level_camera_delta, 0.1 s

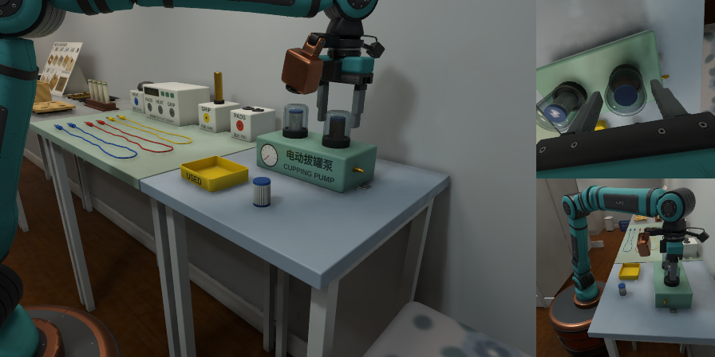R 145 143 714, -1 100 0, 68 1 -73, 72. Camera 275, 0 36 93, 100 -1 0

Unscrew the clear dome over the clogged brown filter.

R499512500500500500500
